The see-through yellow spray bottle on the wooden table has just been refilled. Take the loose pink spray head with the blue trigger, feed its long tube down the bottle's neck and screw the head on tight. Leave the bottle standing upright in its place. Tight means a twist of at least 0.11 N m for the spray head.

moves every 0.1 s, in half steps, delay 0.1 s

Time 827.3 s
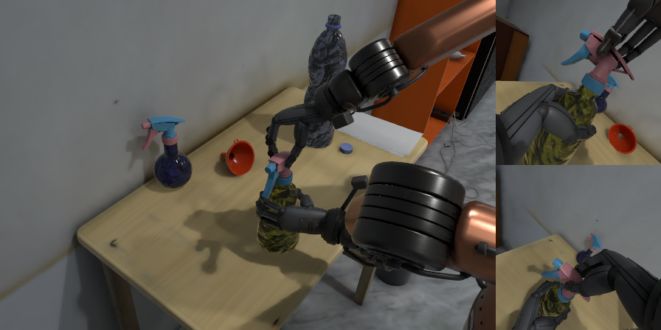C539 R517621403482596478413495550012t513527606i517552607m502551607r490569602e619554418 L517648407460517590591501541046t512488604i518432604m503428605r490422602e543584332

hold
hold
hold
hold
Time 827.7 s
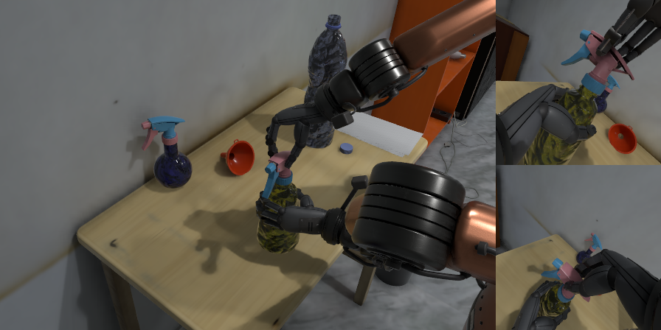C539 R517621403482596478413495550012t513527606i517552607m502551607r490569602e619554418 L517648407460517590591501541046t512488604i518432604m503428605r490423602e543584332

hold
hold
hold
hold
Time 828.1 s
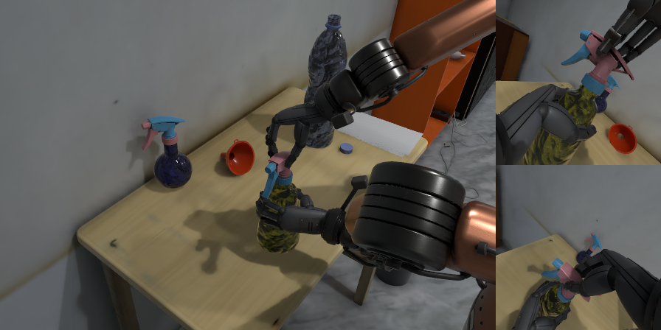C539 R517621403482596478413495550012t513527606i517552607m502551607r490569602e619554418 L517648407460517590591501541046t512488604i518432604m503428605r490423602e543584332

hold
hold
hold
hold
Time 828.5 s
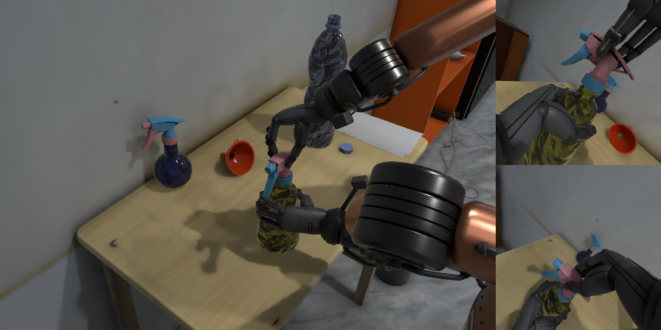C539 R517621403482596478413495550012t513527606i517552607m502551607r490569602e619554418 L517648407460517590591501541046t512488604i518432604m503428605r490423602e543584332

hold
hold
hold
hold
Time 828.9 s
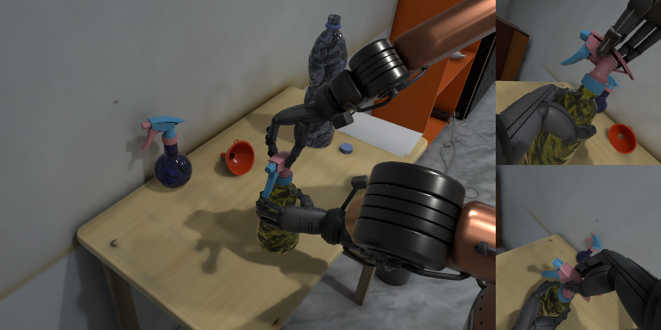C539 R517621403482596478413495550012t513527606i517552607m502551607r490569602e619554418 L517648407460517590591501541046t512488604i518432604m503428605r490423602e543584332

hold
hold
hold
hold
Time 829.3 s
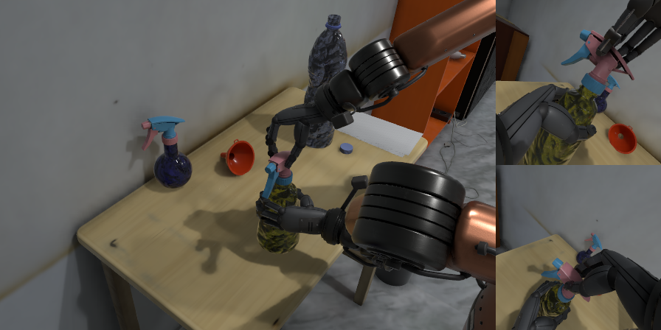C539 R517621403482596478413495550012t513527606i517552607m502551607r490569602e619554418 L517648407460517590591501541046t512488603i518432604m503428605r490423602e543584332

hold
hold
hold
hold
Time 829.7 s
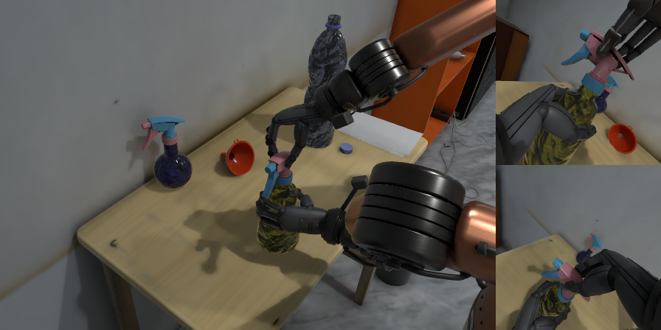C539 R517621403482596478413495550012t513527606i517552607m502551607r490569602e619554418 L517648407460517590591501541046t512488603i518432604m503428605r490423602e543584332

hold
hold
hold
hold
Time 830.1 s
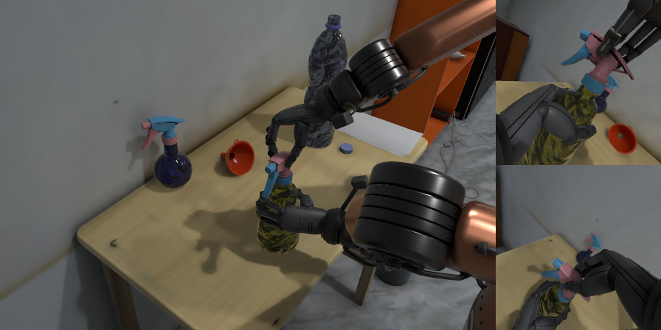C539 R517621403482596478413495550012t513527606i517552607m502551607r490569602e619554418 L517648407460517590591501541046t512488603i518432604m503428605r490423602e543584332

hold
hold
hold
hold
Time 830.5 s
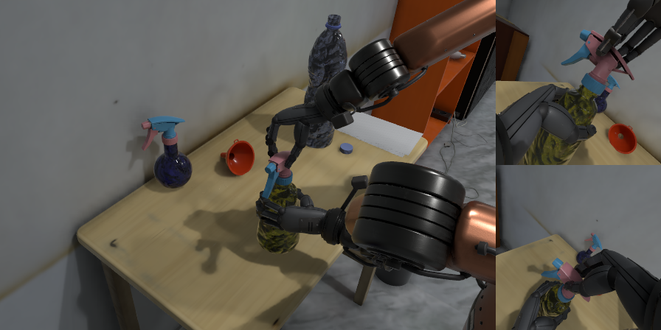C539 R517621403482596478413495550012t513527606i517552607m502551607r490569602e619554418 L517648407460517590591501541046t512488603i518432604m503428605r490423602e543584332

hold
Rt498503499i500491498m501492497
R500498500t500501499i500497499m500498499
Rt500499500i500501500m500501500r500501500
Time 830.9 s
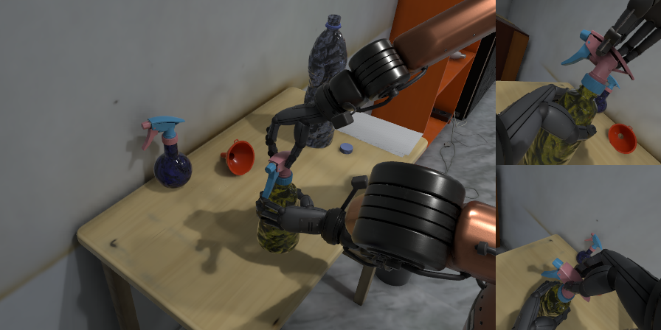C539 R517621403482596478413495550013t513525606i517551607m502550606r490569602e619554418 L517648407460517590591501541046t512488603i518432604m503428605r490423602e543584332

Rt500499500i500505500m500504500r500504500
Rt500497500i500506500m500506500r500506500
Rt500486498i500516498m500513499r500516500
R502488501t500480498i500521498m501521498r500516500
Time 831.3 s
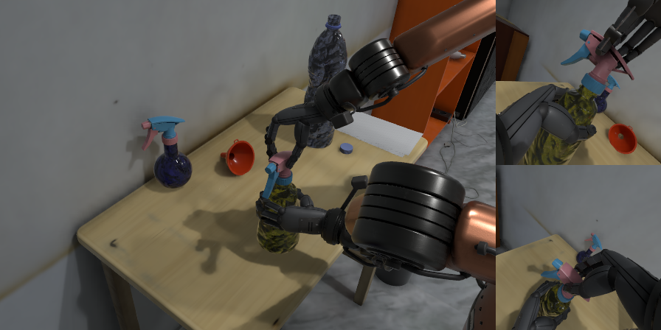C539 R517621403482596478413495550021t513522606i517556607m502555606r490573602e619554418 L517648407460517590591501541045t512488603i518432604m503428605r490423602e543584332

R501474503t500484499i500516499m501517499 Lt502463489
R503460503502500501500
R505454504502498505500r500499500
R509454504508494518500r500495500
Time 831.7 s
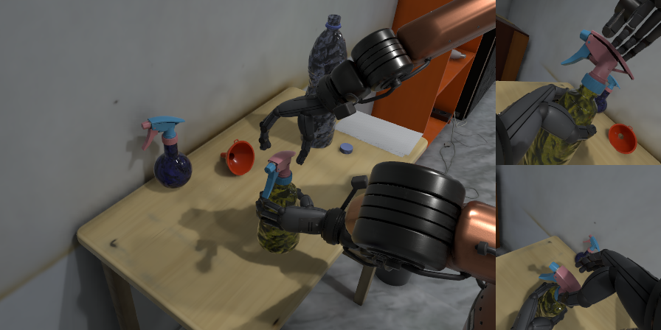C539 R518615403481596479413494550056t513505605i517574605m503573605r489587602e622552418 L517648407460517590591501541045t512488604i518432604m503429605r490423602e543584332

R516458504515490532500i500499500r500493500e544448474
R519468501515486534500t500501500r500492500e543450467
R517480500513480527500r500491500e533470492
R516488502512480524500e527496530
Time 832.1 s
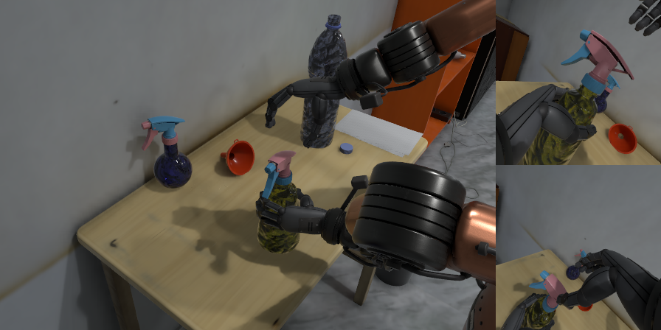C539 R520607404463592486413471540057t513505605i517574605m503574605r490579602e630543414 L517648407460517590591501541046t512488604i518432604m503429605r490423602e543584332

R516486504514474525500e530514561
R518480503518460524500e534526578
R522478504521450517500e534524571
R522484504525446503500
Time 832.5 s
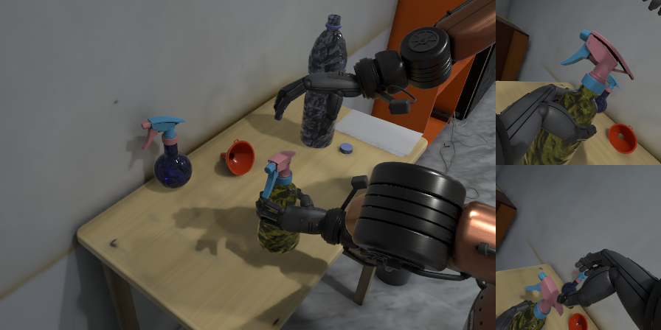C539 R524603404451586486413453513056t513505605i517574605m503574605r490574602e638546428 L517648407460517590591501541045t512488604i518432604m503429605r490423602e543584332

R519492501528446489500
R517498500529452475500
R515502500532462463500e474466419
R513504499536474456500
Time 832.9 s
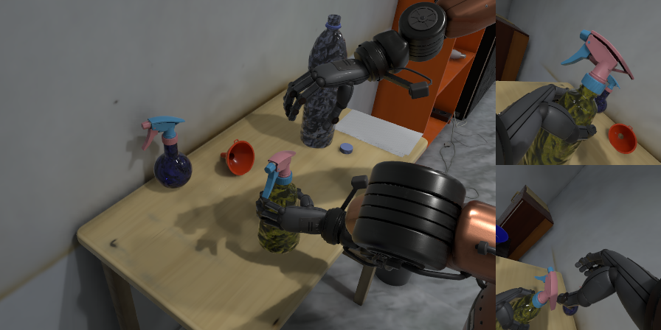C539 R529602405468594489411466471056t513505605i517573605m503574605r490574602e636541419 L517648407460517590591501541045t512488604i518432604m503429605r489423602e543584332

R515512500539484451500
R514516497540496451500
R511520498541504456500
R509518499534508464500
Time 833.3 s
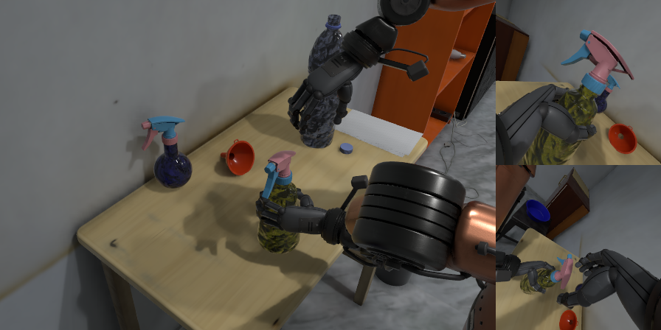C539 R533605405503599515409509459056t513505605i517573605m503574605r490574602e626541401 L517648407460517590591501541045t512488604i518432604m503429605r489423602e543584332

R506512500525508475500
R503506499513504488500
hold
hold
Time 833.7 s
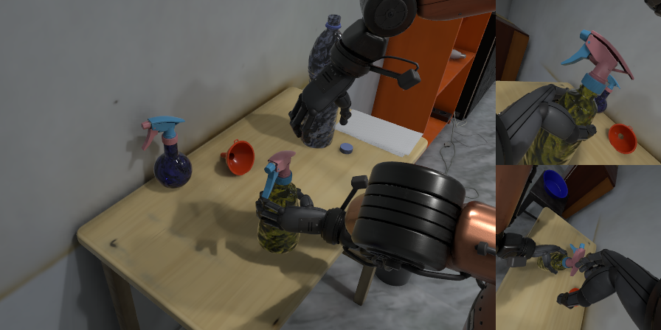C539 R534607406519594530410529466056t513505605i517573605m503574605r490574602e621543395 L517648407460517590591501541045t512488604i518432604m503429605r489423602e543584332

hold
hold
Rt511506501i501507499m500502500
Rt535525496i502520496m500515501r499508500
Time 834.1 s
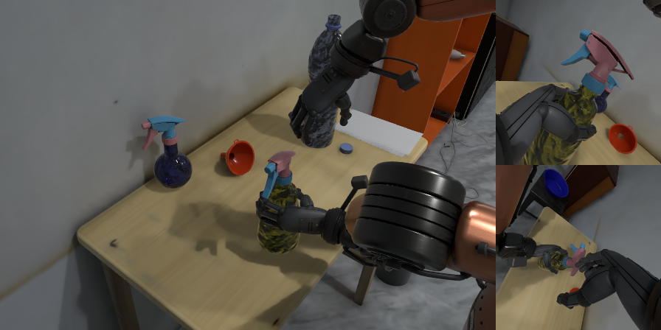C539 R534607406519594529410529466056t513505605i517574605m503574605r490574602e621543395 L517648407460517590591501541045t512488604i518432604m503429605r489423602e543584332

Rt546546482i504535486m500533496r498520498
Rt535561467i504536480m500542488r497536489
Rt501563460i503524484m501540480r497537482
Rt488544470i502512490r498523486
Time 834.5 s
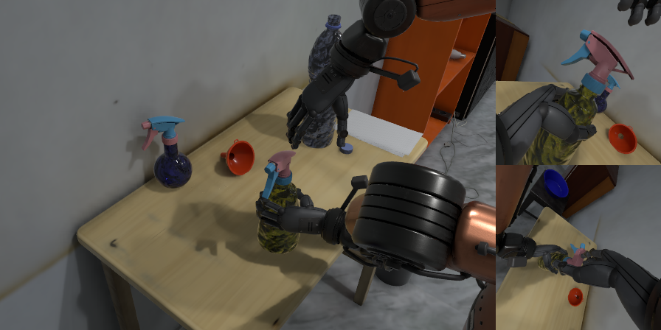C539 R534607406519594529410529466043t563554585i521610591m503610600r487601598e621543395 L517648407460517590591501541045t512488604i518432604m503429605r489423602e543584332

Rt488522484i501505495r499509493 Lt501464490i499519498m501512497r501508500
Rt496505496i501500500m500497502
Rt496495507i501493507m500465519r500485510
Rt491488513i502482514m500421507r503439510
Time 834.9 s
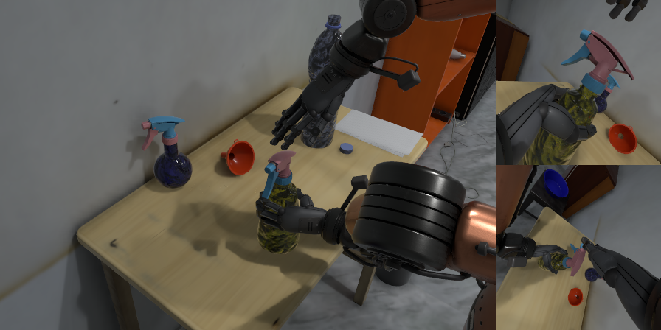C539 R534607406519594529410529466023t550585563i523616585m504625590r486616587e621543395 L517648407460517590591501541046t512488604i518432605m504429605r490423602e543584332

Rt484484514i501478515m501413469r506416480
Rt482485510i501483510m501440451r505434453
Rt486491506r503471452
Rt492497500i500496502
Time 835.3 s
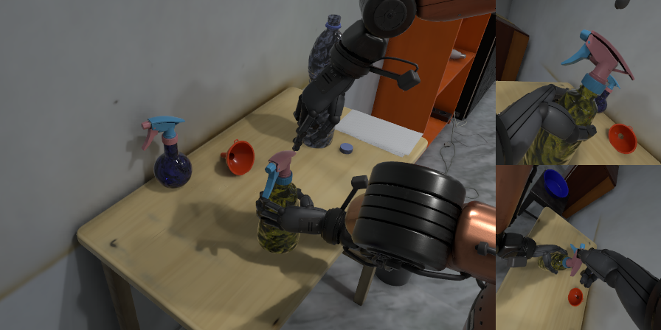C539 R534607406519594529410529466000t532569579i524595601m505533565r491531565e621543395 L517648407460517590591501541046t512489604i518432605m504429604r490423602e543584332

Rt497498501m500500494
Rt500498500m500501496r500500497
R500504500 Lt501462489i499520497
R500520500
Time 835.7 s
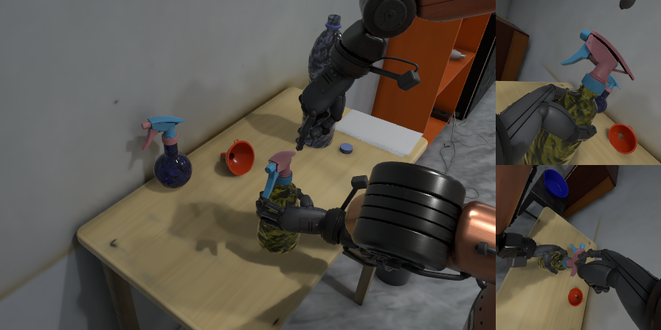C539 R534607406519594529410529466000t528567579i524592602m505534554r491532550e621543395 L517648407460517590591501541046t512489604i518432605m504429604r490423602e543584332

R498534499t500499500
R496538499
R491530496
R483516493
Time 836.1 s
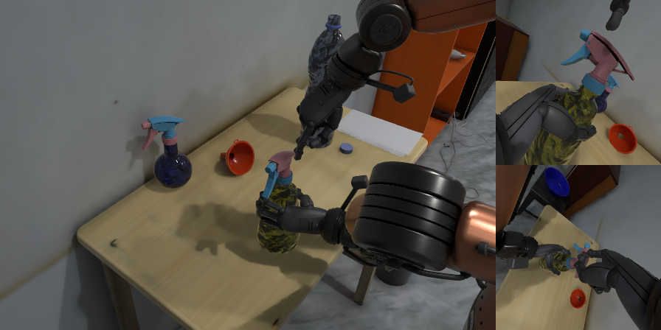C539 R534614405519594529411529466000t528566580i524592602m505534554r491532549e619545395 L517648407460517590591501541046t512489604i518432605m504429604r490423602e543584332

R474504494
R470500501
R469500507
R470500516
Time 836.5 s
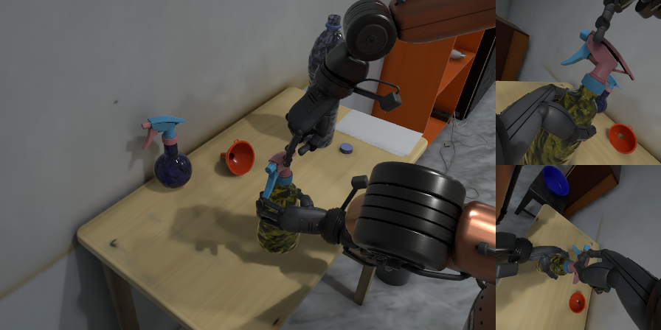C539 R528616405519594529411529466000t528565580i524592602m505534554r491532549e614550395 L517648407460517590591501541046t512488604i518432605m504429604r490423602e543584332

R473500524
R482500529
R489500532
R500500534 Lt503462488m500512497r500508500
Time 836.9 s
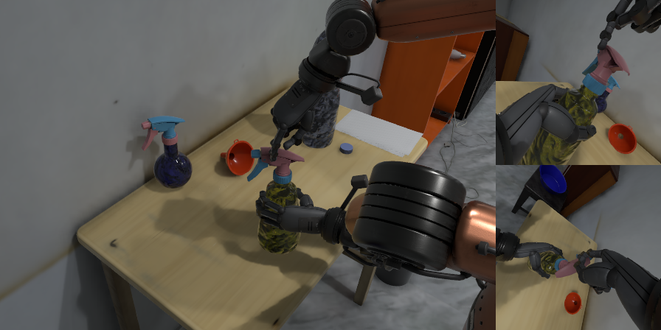C539 R523616410519594529411529466000t528565580i525593602m505534554r491532549e610555398 L517648407460517590591501540046t512488604i518432605m504429604r490423602e543584332

R508500533i499500500
R516500530
R524500527i499498501
R529500518i499497501
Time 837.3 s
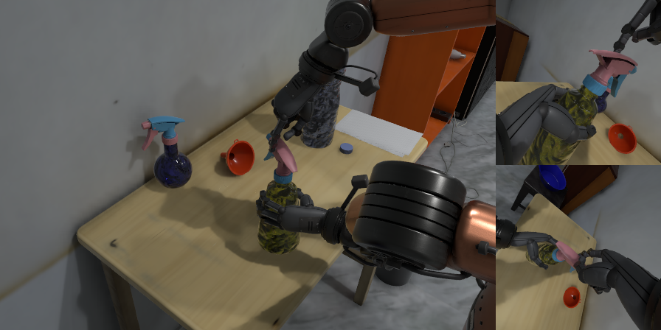C539 R526616417519594529411529466000t528565580i524595601m505534554r491532549e613553401 L517648407460517590591501540045t512488603i518432605m504429604r490423602e543584332

R533500509i499496501
R535500499i499496502
R534500490i500496501
R529500481i501497501
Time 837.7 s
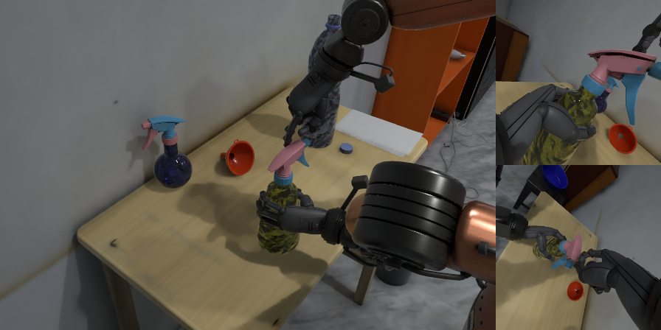C539 R533616418519594529410529466000t528565580i523593602m505534554r491532549e619547402 L517648407460517590591501541045t512488603i518432605m504429604r490423602e543584332

R523500475
R514500469
R506500468
R498500467i501500500
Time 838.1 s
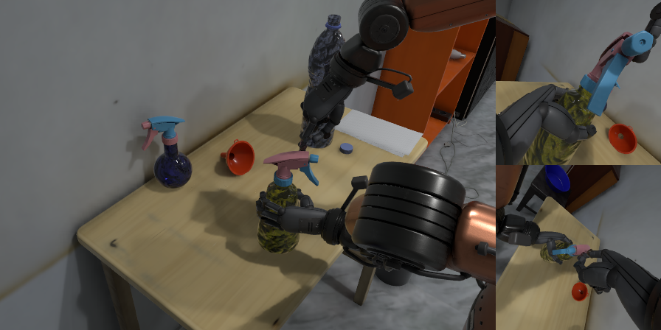C539 R537616412519594529410529466000t528565580i523590603m505534554r491532549e622543399 L517648407460517590591501540045t512488603i517432605m504429604r490423602e543584332

R491500469
R481502471i502501500
R475502477
R469500486i501503499
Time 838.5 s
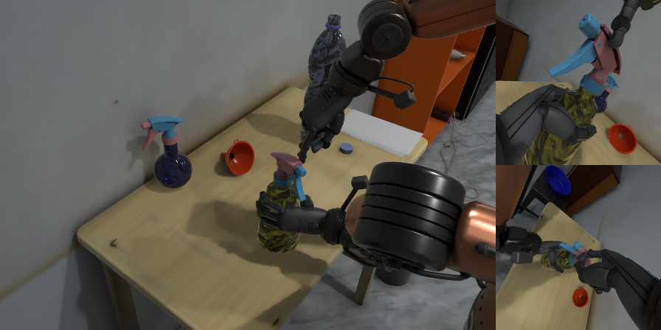C539 R534616406519594529410529466000t528565580i524589603m505534554r491532549e619545396 L517648407460517590591501541045t513488604i517432605m504429604r490424602e543584332

R466500493i501503499
R466500504i500504499
R468500511i500504499
R473500520i499503499
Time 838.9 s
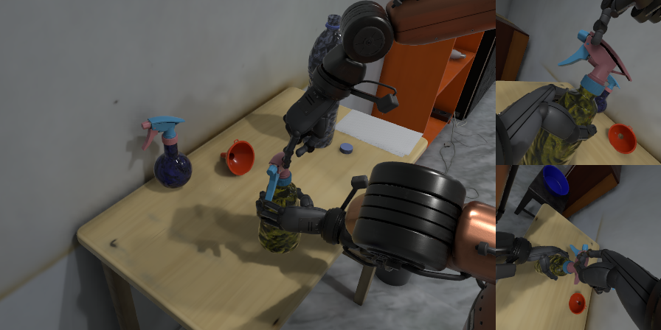C539 R527616405519594529411529466000t528565580i526592602m505534554r491532549e613551396 L517648407460517590591500540045t513488604i517432605m504429604r490424602e543584332

R479500526
R485500533
R493500534i498501499
R501500526i498500500
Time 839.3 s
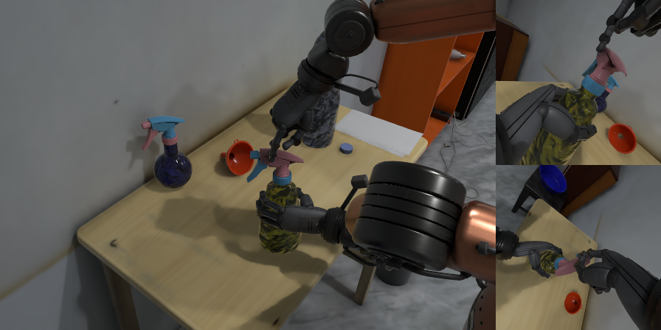C539 R523616411519594529411529466000t528565580i526595601m505534554r491532549e610555399 L517648407460517590591501540045t513488604i518432605m504429604r490424602e543584332

R502496516i498499500
R500490506i498498501
R498480499i498497501
R499464491i498497501
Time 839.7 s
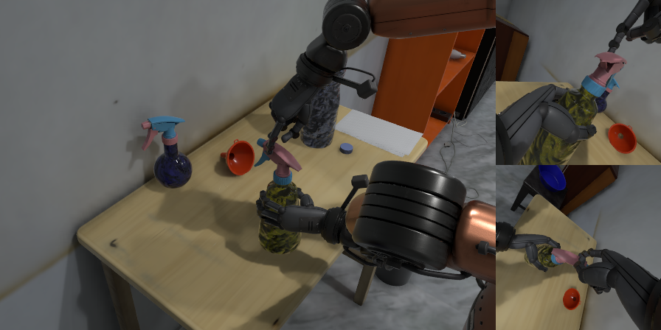C539 R523615414519594529411529466000t528565580i524596600m505534554r491532549e610555400 L517648407460517590591501540045t513488603i518432605m504429604r490424602e543584332

R500458489i499497501
R498476493i501498501
R499494497i501499501
R500500500i501500500
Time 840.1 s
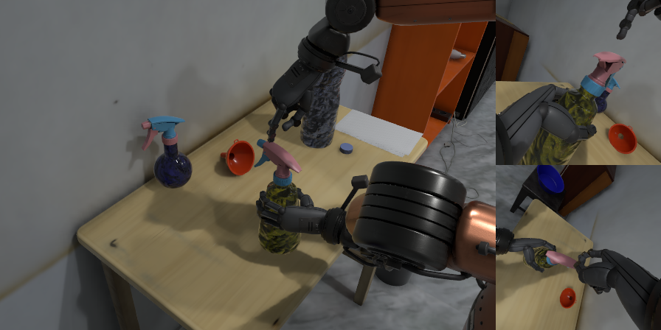C539 R523609412519594529410529466000t528565580i523592602m505534554r491532549e611555399 L517648407460517590591501541045t513488604i518432605m504429604r490424602e543584332

hold
hold
Rt500496505i499500500m500499503
Rt497477520i497499501m500499517r500497509
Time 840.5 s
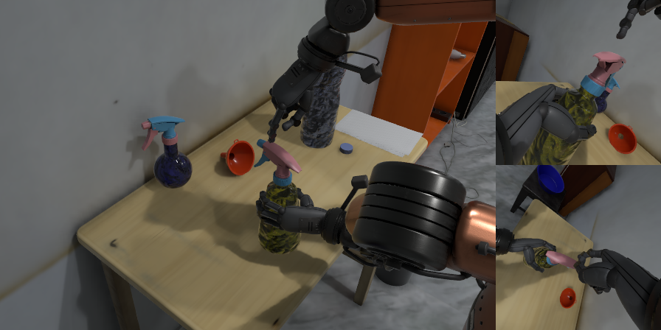C539 R523609412519594529410529466000t528565580i524592602m505534554r491532549e611555399 L517648407460517590591501541045t513488604i518432605m504429604r490424602e543584332

Rt493453527i495498502m499519543r499505536
Rt489439521i495497503m499545548r498535552
Rt488444507m499555534r496557543
Rt490462497r497550521
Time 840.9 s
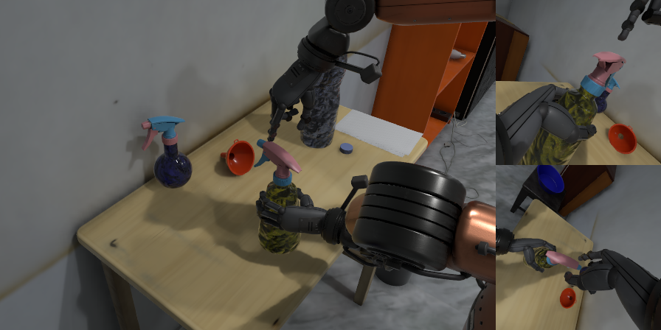C539 R523609412519594529410529466044t520517607i519591604m504557601r489544594e611555399 L517648407460517590591501541045t513488604i518432605m504429604r490424602e543584332

Rm500521500
Rm500508499r501514498
Rt499497499
hold
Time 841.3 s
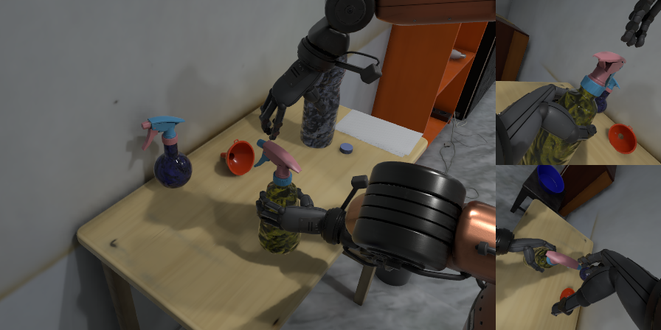C539 R523609412519594529410529466081t513490603i518587605m504589605r489586603e611555399 L517648407460517590591501541045t513488604i518432605m504429604r490424602e543584332

Lt501462489i500520497
hold
hold
hold
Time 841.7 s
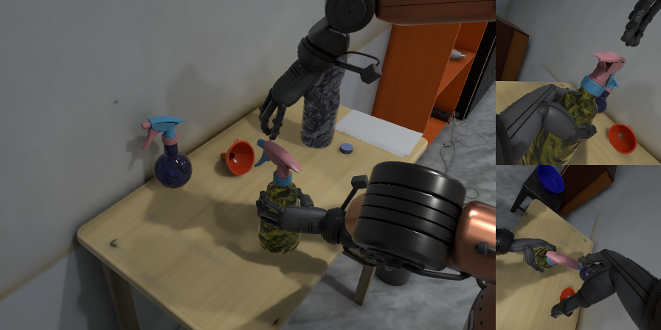C539 R523609412519594529410529466081t512489603i518587605m504590605r489590602e611555399 L517648407460517590591501541045t513488604i518432605m504429604r490424602e543584332

hold
hold
hold
hold
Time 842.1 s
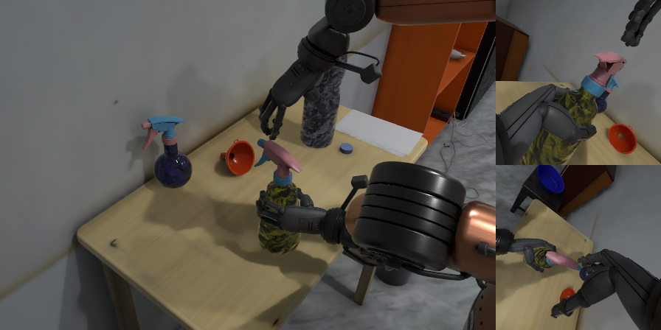C539 R523609412519594529410529466081t512489603i518587605m504590605r489590602e611555399 L517648407460517590591501541045t512488604i518432605m504429604r490424602e543584332

hold
R498484493499488508500t500512501i500493500m500493500r500493500
R497472486498472516500t500517501i500488500m500488500r500488500
R497476480494460526500t500516501i500488500m500488500r500488500
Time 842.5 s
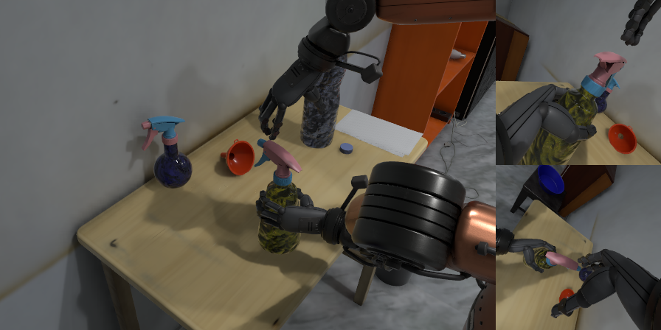C539 R523607411513594530412525460078t513495604i518584606m504586605r489586602e613552400 L517648407460517590591501541045t512488604i518432605m504429604r490424602e543584332

R495494474492452531500t500513500i500489500m500488500r500489500
R495524474494450532500t500506500i500488500m500488500r500488500e527488545
R494550478495456528500t500506500i500494500m500488500r500488500
R494554487497472518500t500505500i500495500m500495500r500495500
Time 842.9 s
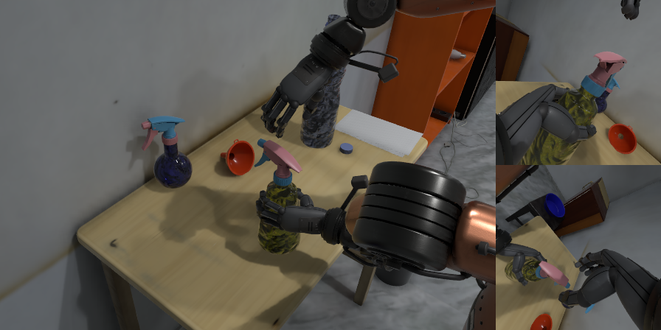C539 R521609406482595525428505431047t513510604i518568605m504571605r489571602e619549410 L517648407460517590591501541045t512488604i518432605m504429604r490424602e543584332

R497546497499488508500t500500501i500499500r500496500
R497542501499496502500t501508500i500494500m500499500
R497538503t500502500i500498500m500497500
R497532503t501510498i500494499m500496499
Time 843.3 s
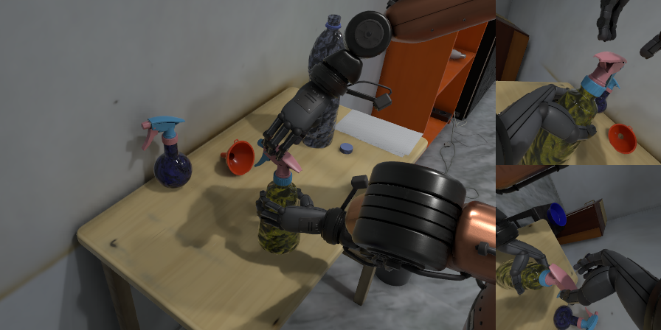C539 R519619405474594522434500424039t513514605i518564605m504567605r489566602e618553414 L517648407460517590591501541045t512488604i518432605m504429604r490424602e543584332

R497520501t500498500i500501500m500498500
R500510500
R500504500
hold
